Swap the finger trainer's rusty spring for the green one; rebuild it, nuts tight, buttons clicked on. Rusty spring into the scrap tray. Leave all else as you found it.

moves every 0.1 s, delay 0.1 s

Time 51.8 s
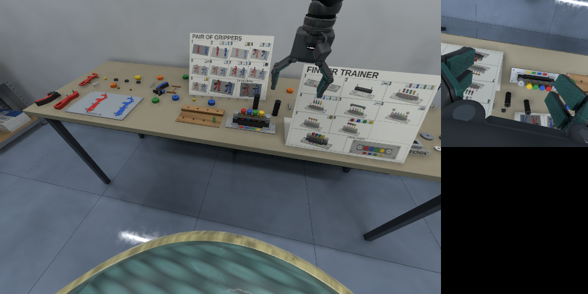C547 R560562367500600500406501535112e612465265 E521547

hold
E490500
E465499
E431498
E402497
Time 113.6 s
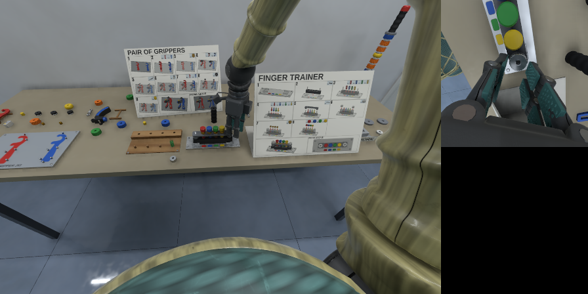C546 R519608378500600500562500578031e539456304 E483546

R500500500500500500500
R504501504500471500500
R505500507500450500500e546504518
R504500510500443499496e554507522
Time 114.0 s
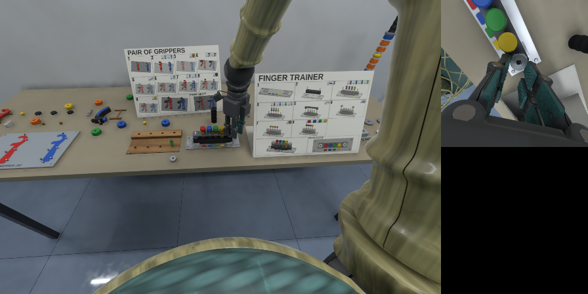C546 R520607379500600500541500591024e547456308 E483546

R502500510500442499500e553510523
R499500510500442500500e551514523
R497500509500442500500e550517523
R495500508500442500500e548520523
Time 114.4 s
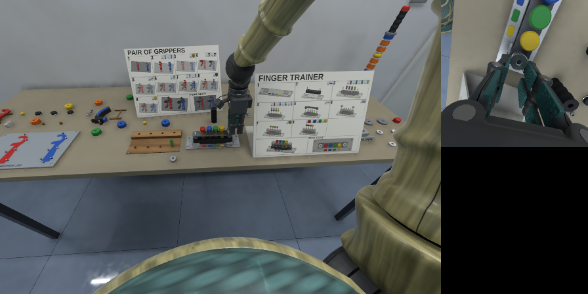C546 R520607384500600500454500589024e570462318 E483546

R494500506500447500500e542521522
R496501503500471500500
R500501499500500501510
R503501495500529501507
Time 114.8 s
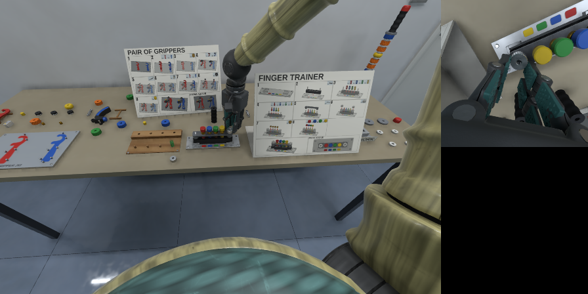C546 R518607386500600500419500558024e580467323 E483546

R505500492500549500500e462481480
R504498491500557500500e455480477
R502499491500558500500e452483476
R501500490500558500500e449486477
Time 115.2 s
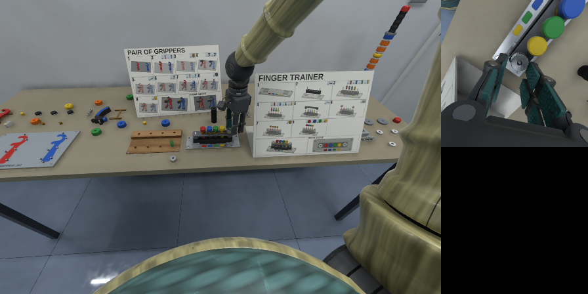C546 R520608383500600500479500598031e561459314 E483546

R498500490500558500500e448489478
R495499491500558500500e447493479
R495500492500553500490e451497481
R497500496500529500500e473499490
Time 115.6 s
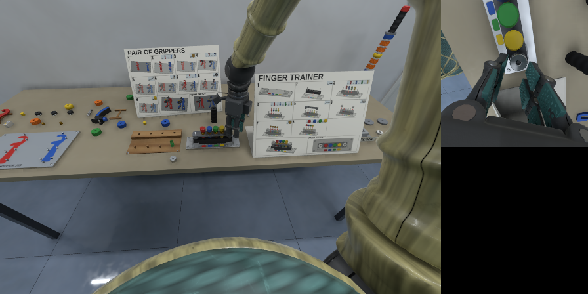C546 R519607378500600500562500578031e539456305 E483546

R500499500500500500500
R504500505500471500500
R505500508500450500500e547503518
R504500509500443500496e555507521
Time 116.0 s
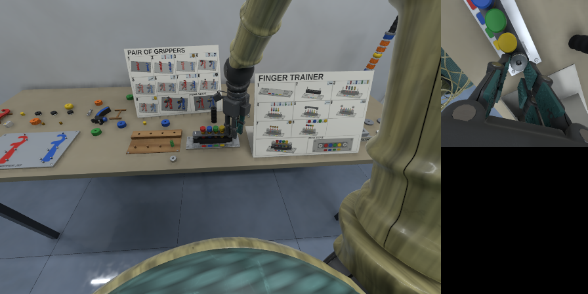C546 R520608379500600500551500586024e548456308 E483546

R502500509500442500500e554510521
R499500509500442500500e551513522
R497500509500442500500e550517523
R495500508500442500500e548520524
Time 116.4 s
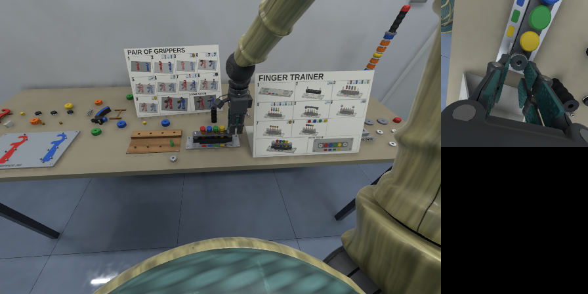C546 R520607383500600500464500593024e570462318 E483546

R494500507501447500500e543520522
R497500503500471500500e524512512
R500500499500500501510
R503500495500529500506
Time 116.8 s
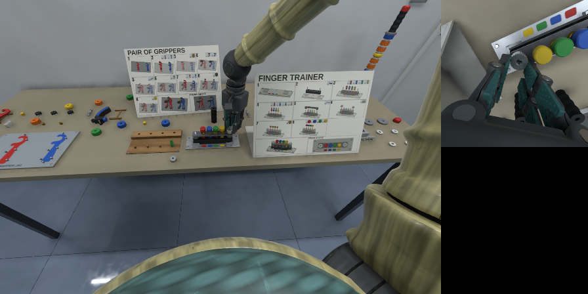C546 R518607386500600500419500558024e580467323 E483546

R505500492500549500500e461480480
R503499491500557500500e456481477
R503499491500559500500e452483477
R501499490500558500500e449486477
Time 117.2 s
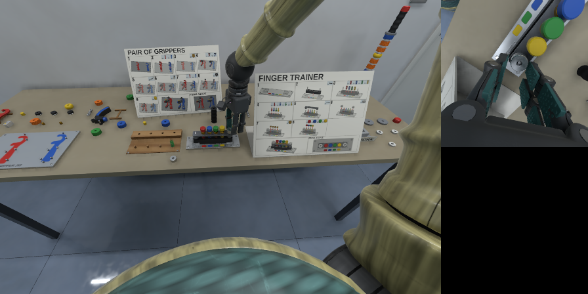C546 R520607383500600500479500598030e562459314 E483546

R498499490500558500500e448489478
R496500491500558500500e447493479
R495500492500552500490
R497500496500528500500
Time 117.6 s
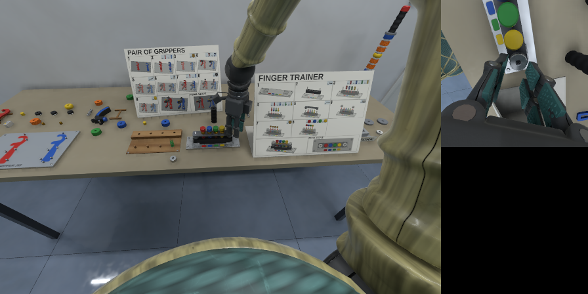C546 R519607378500600500563500578030e539456304 E483546

R500500500500500500500
R504500505500471500500
R505500508500451500500e548503518
R504500509500443500500e557507522
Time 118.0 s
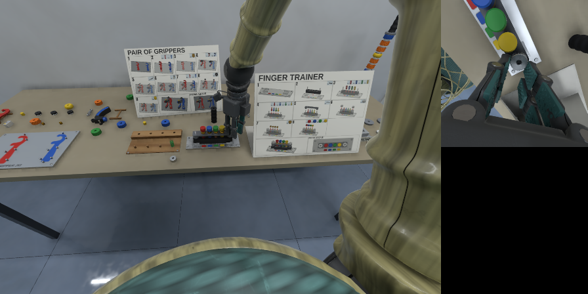C546 R520607379500600500551500586024e548456308 E483546

R502500509500441500500e554510522
R499500509500442500500e551514523
R497500509500442500500e550517524
R495500508500442500500e549521524
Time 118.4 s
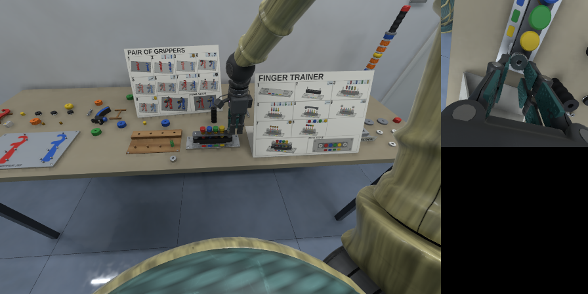C546 R520607384500600500454500589024e570462318 E483546

R494500506500446500500e543522522
R496500503500467500500e526514514
R499500501
R500500500500499500500
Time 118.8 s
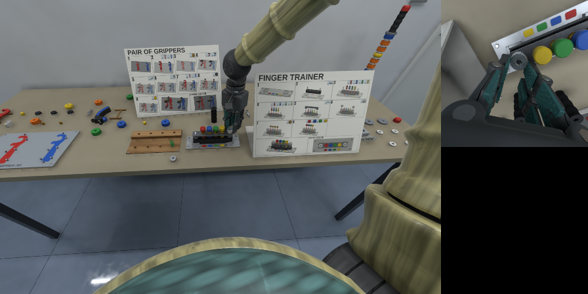C546 R518607386500600500416500555024e582468324 E483546

hold
R500500499500501500510
R501500499500504500506
R502500498500511500500
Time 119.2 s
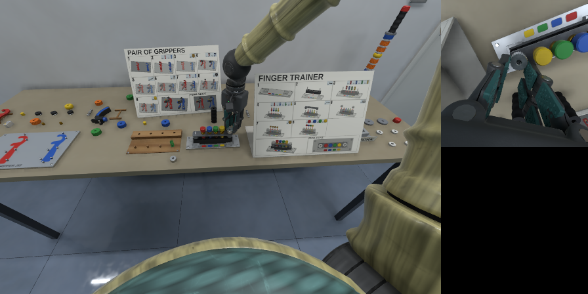C546 R518608386500600499417500555035e582468324 E483546

R503500495500531500500
R504499493500549500500e463481479
R503498491501557500500e457481477
R503499490500558500500
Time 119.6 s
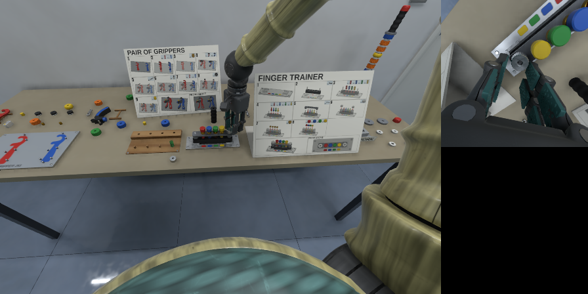C546 R520607383500600500468500595031e567461316 E483546

R501500490500557500500
R498500491500557500500e449490478
R495499491500558500500e450494480
R495500492500553501490
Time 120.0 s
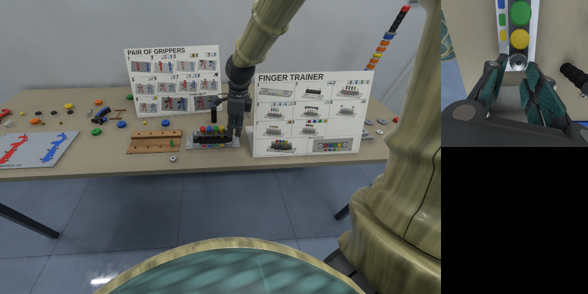C546 R520607379500600500544500590030e545456307 E483546

R497500496500529500500
R500500500500500500500
R504500505500471500500
R506500507500450500500e547503518
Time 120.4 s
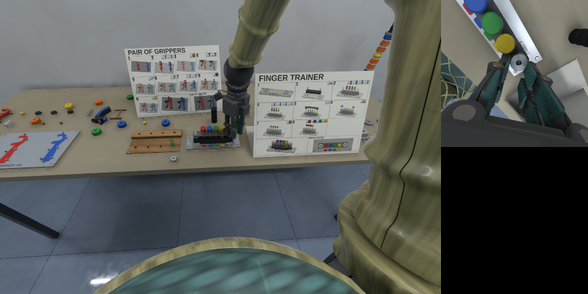C546 R519607378500600500567500575024e542456306 E483546

R504500509500442499500e555507522
R502500510500442499500e554511522
R500500510500442500500e552514523
R498500509500442500500e551517523
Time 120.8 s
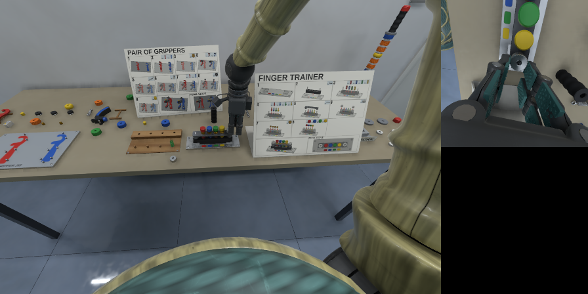C546 R520607383501600500476500597024e565460315 E483546

R495500508500442500500e549521524
R494500507500446501500
R497500503500470501500
R501500499500500500510
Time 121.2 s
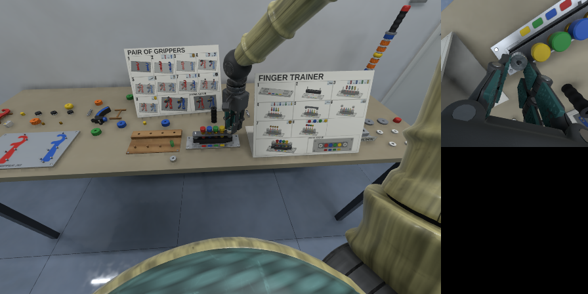C546 R518607386500600500419500559024e582468323 E483546

R503500495500529500507e478488488
R504500493500549500500e463481480
R505499492500557500500e454479477
R503499490500558500500e451482476
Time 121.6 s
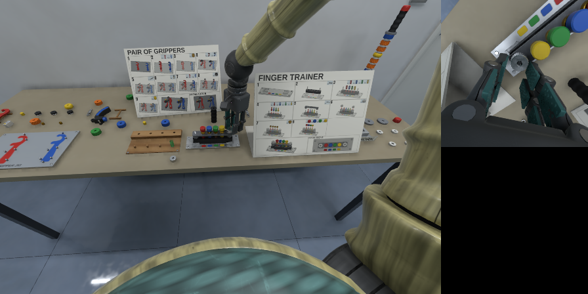C546 R520607384500600500457500590031e568461316 E483546

R500499490500558500500e449485477
R498500490500558500500e448489478
R496500491500558500500e447493479
R495500492500553500490e450496481
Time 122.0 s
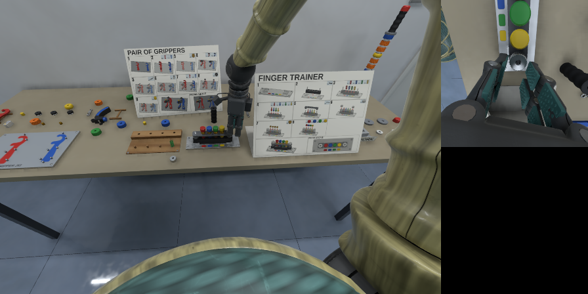C546 R520607379500600500554500584031e545456307 E483546

R497499496500528500500e466499488
R500500500500499500500e487500496
R504500505500471500500
R505500508500451500500
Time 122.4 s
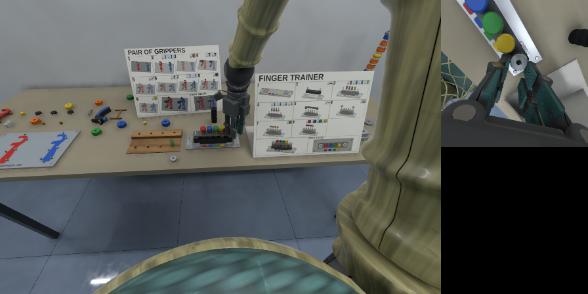C546 R519607378500600500566500575024e540456305 E483546

R504500509500443500496e552505521
R502500509500442499500e553509522
R499500509500442499500e551512522
R497500510500442500500e549515523
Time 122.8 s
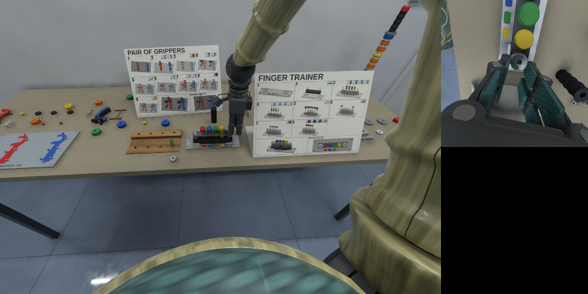C546 R520607382500600500486500599024e562459314 E483546

R495500509500442500500e548518523
R494500506500447500500e545520522
R497500503500471501500e531514514
R500500499500500501510e510503503
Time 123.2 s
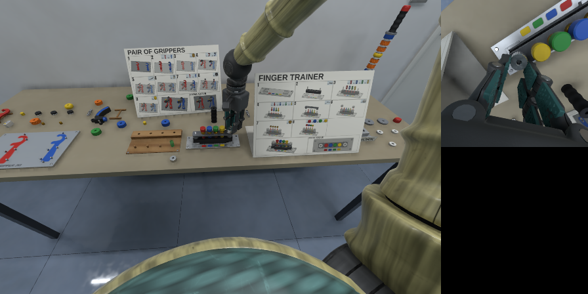C546 R518607386501600500419501559024e579467323 E483546

R503500495501529500507e483490490
R505500493500550500500
R504499491500557500500
R503499490500558500500e451483476
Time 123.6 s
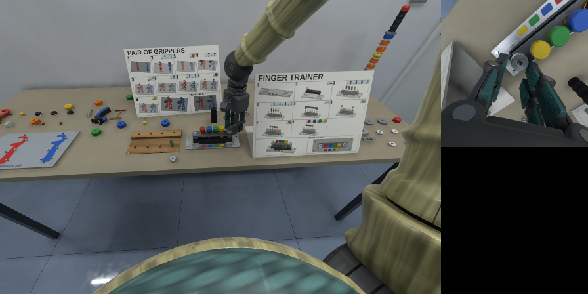C546 R520607384500600500458500591031e566461316 E483546

R501500490500558500500e452487478
R498500491500558500500e449490478
R495499491500558500500
R495499492500553501490
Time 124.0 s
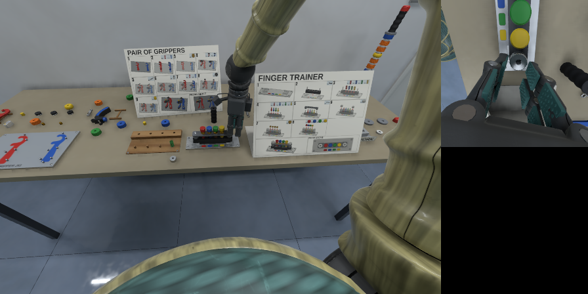C546 R520607379500600500544500590031e543456306 E483546

R497500496500528501500
R501500500500499500500
R504500504500471499500e527501511
R505500507500451499496e547503519
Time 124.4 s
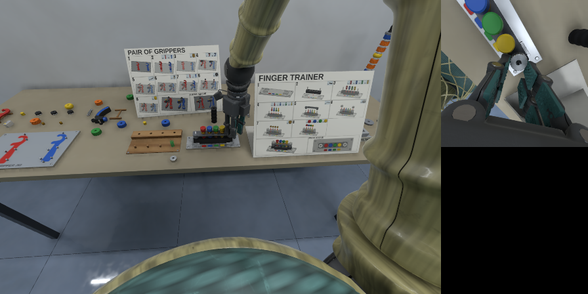C546 R519607378500600500566500575024e542456305 E483546

R504500510500443500500e553507522
R502500510500442500500e553511522
R499501510500442500500e551514523
R497500509500442500500e549517523
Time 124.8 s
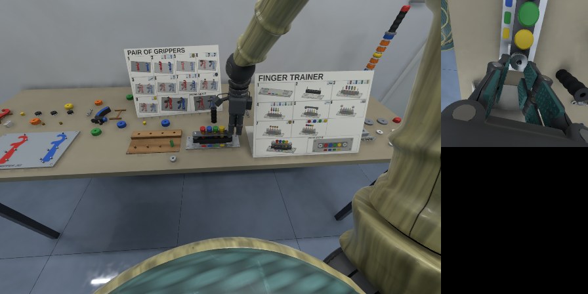C546 R520607383500600499475500597024e565460315 E483546

R495500508501442500500e548519523
R494500506501447500500e542520522
R496501503500471500500e523513513
R500501500500500500510
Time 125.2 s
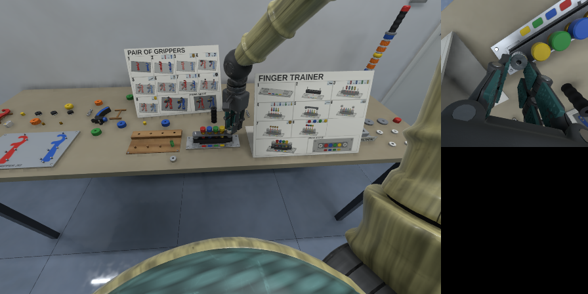C546 R518607386500600500419500559024e580467323 E483546

R503501495500528500507
R504500492500549501500e463481480
R504499491500557500500e457481477
R503499491500558500500e452483477
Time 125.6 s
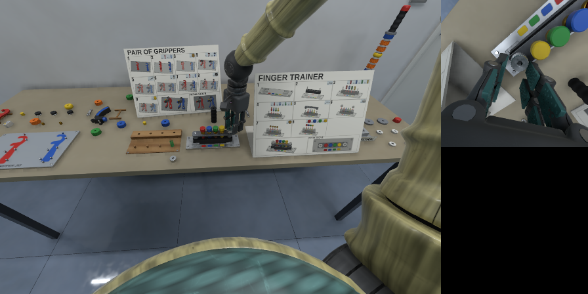C546 R520607384500600500458500591031e567461316 E483546

R501499490500558500500e449486477
R498499490500558500500e448489478
R496499491500558500500e448493479
R495500492500553501490
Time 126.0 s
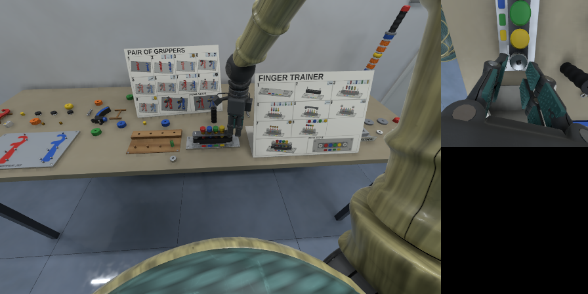C546 R520607379500600500544500590031e544456306 E483546

R496500496500528501500
R500500500500499500500
R504500505500471499500
R505500507500451499500e545503517
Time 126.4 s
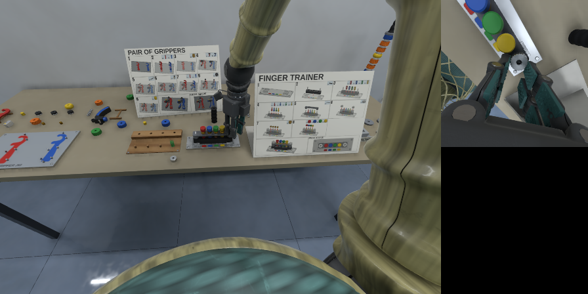C546 R519607378500600500566500575024e542456305 E483546

R504500509500443500496e555507522
R502500510500442500500e554510522
R499499509500442500500e552513522
R497498509500442500500e550516522
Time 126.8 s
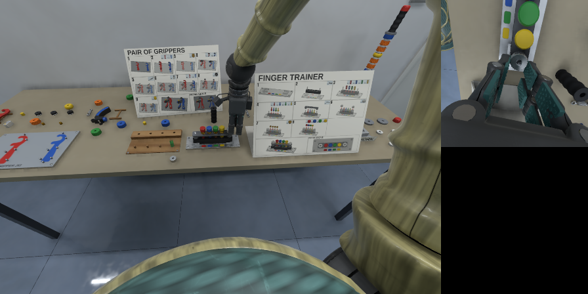C546 R520607382500600500486500599024e565460315 E483546

R495498508500442500500e549520523
R494499507500446500500e544521521
R496499504500467500500e526514513
hold
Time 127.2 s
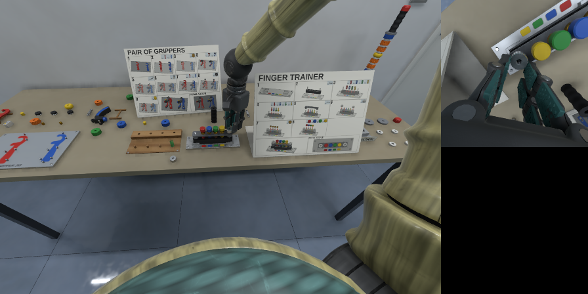C546 R518606386500600500418500557024e581468323 E483546

R499498499501499500500
hold
hold
hold
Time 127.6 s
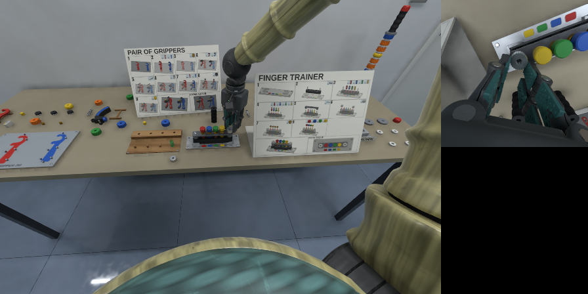C546 R518606386500600500416500555024e581467323 E483546

hold
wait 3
R501501500
R501502500
hold
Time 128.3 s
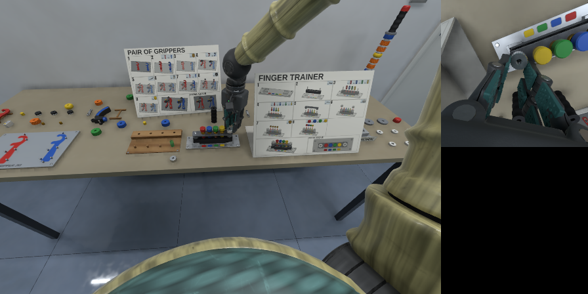C546 R518607386500600500416500555024e582468323 E483546

hold
R500501499500504500510
R501501498500511500507
R503501495500530500500e479488489
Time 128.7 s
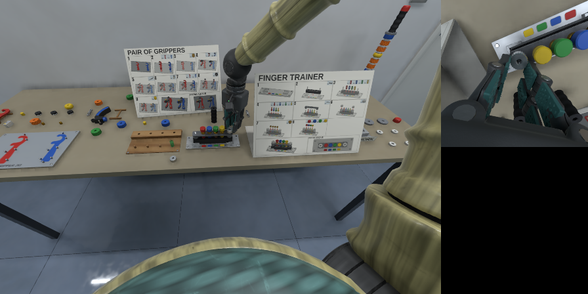C546 R518607386500600500425500566024e580467322 E483546

R505501493500549500500e464482481
R504500491500557500500e453480477
R502499490500558500500e451482476
R501499490500557500500e449486477
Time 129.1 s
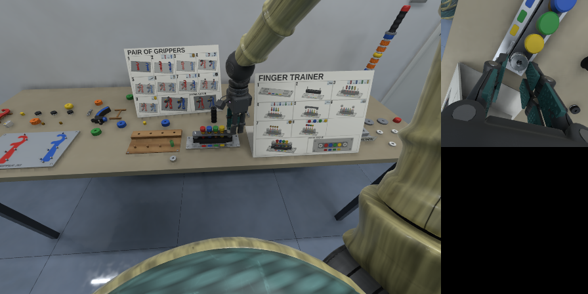C546 R520607382500600500490500600031e562459313 E483546

R499499491500557500500e448489478
R495499491500558500500e447493479
R494500492500553501490
R497500496500529501500
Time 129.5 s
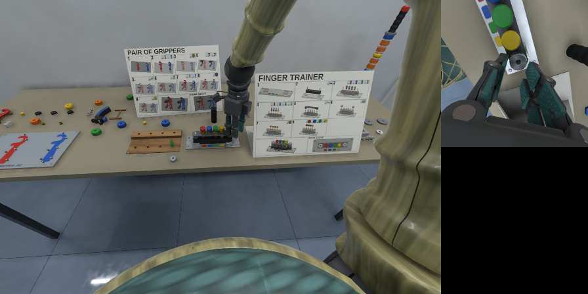C546 R519607378500600500569500572029e539456304 E483546

R501500500500500500500
R504500504500471500500
R505500507500450499500e546503518
R504500510500442499500e553507522
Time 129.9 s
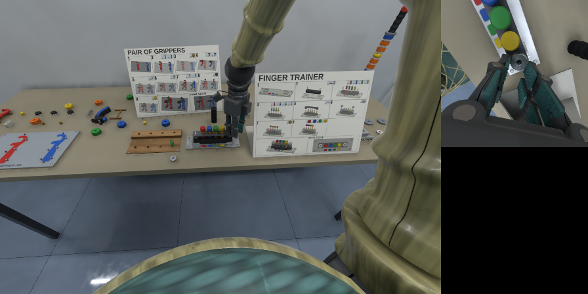C546 R520607379500600500541500591024e548456308 E483546

R502499510500441500500e553511522
R499499510500442500500e552513522
R497498509500443500500e550517523
R495499508500443500500e548520523
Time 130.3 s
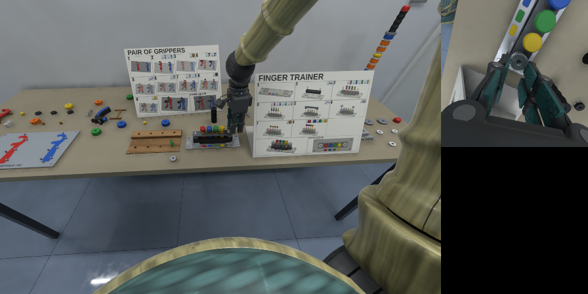C546 R519607384500600500444500583024e571462317 E483546

R494499507501446500500e542521521
R496499504501467500500e525513513
Re508505504
R499499499500499500500
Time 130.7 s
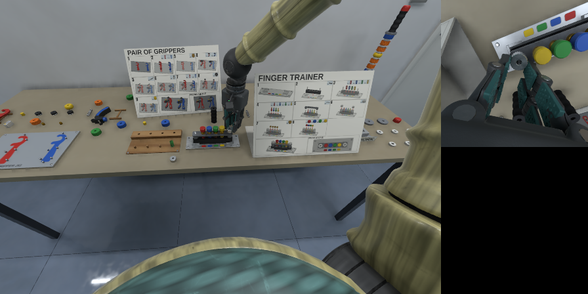C546 R518606386500600500416500554024e583468323 E483546

R500499499
hold
R500498500
R500491499
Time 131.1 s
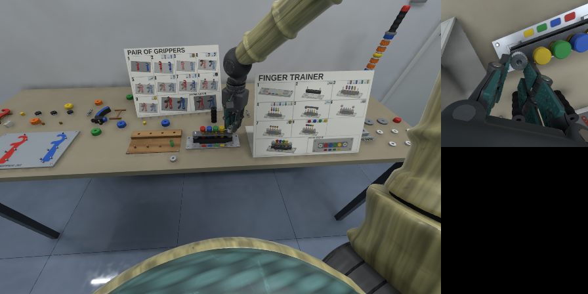C546 R518606386500600500416499554024e583468323 E483546

R500485498500502500500
R501485495500505500500
R502489490499511500500
R503496483499519500500
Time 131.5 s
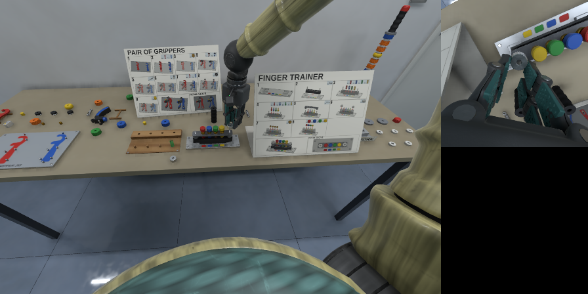C546 R519600384500600500421500562024e583464317 E483546

R503501478500525500500e482484480
R503503475500527499500e479484478
R504503474500528500500e478484476
R505503475500529500500e477485476
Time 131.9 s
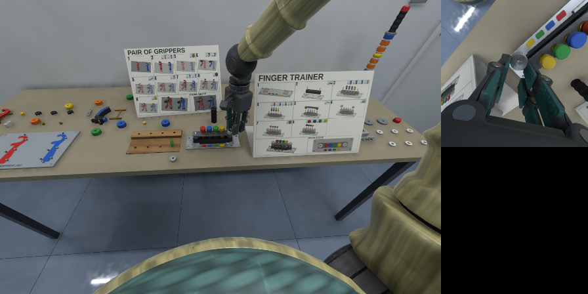C546 R521602372500600500457500590024e574457308 E483546

R505504476500528500500
R504509478499525500500
R503517482499520500500
R502530489500512500500
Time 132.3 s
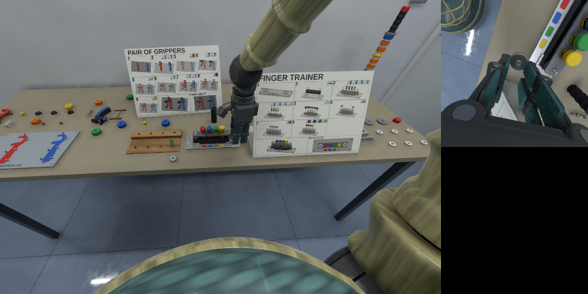C546 R522608363500600500491500600024e563453301 E483546

R501536496500506500500e480510524
R500531499e486511524
R500522500e490509518
R500514499
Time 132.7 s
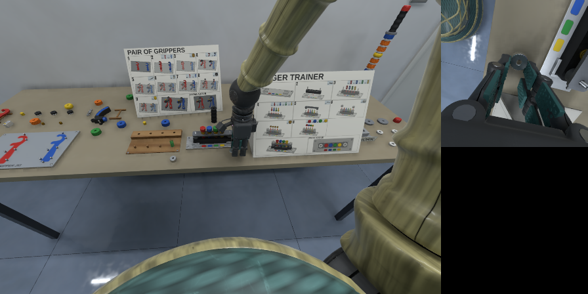C546 R523620362500600500494500600024e556457311 E483546

R499509499
hold
R500500500
hold
hold
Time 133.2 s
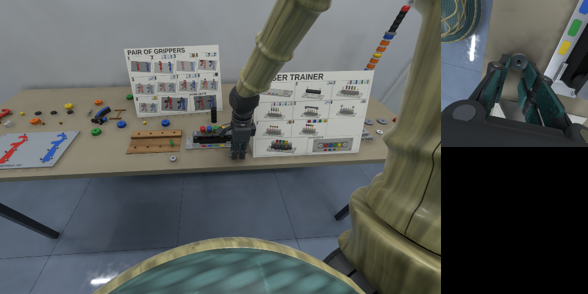C546 R522622362500600500494500600024e554458312 E483546

R500500500500500500511
hold
hold
hold
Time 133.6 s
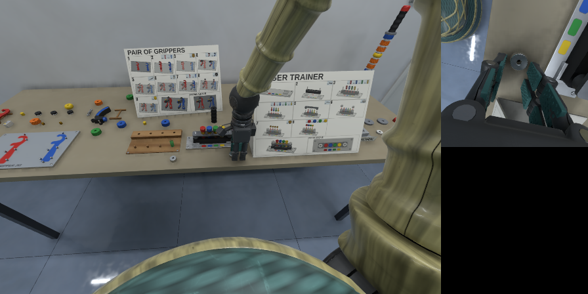C546 R523622362500600500494500600035e554458313 E483546

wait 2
R500491499
R499481499
R499466499
R499456500e523485466
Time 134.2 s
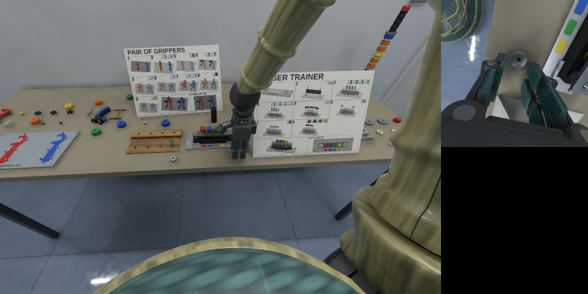C546 R522616362500600500494500600035e558455305 E483546

R495454504e521488470
R488461510500500500509e511493480
R474476519
R463489527
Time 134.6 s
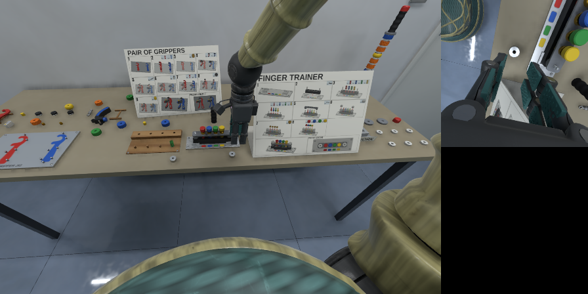C546 R518598365500600501494499600041e562452297 E483546

R458497532
R460500531e475512528
R470508523
R481519515
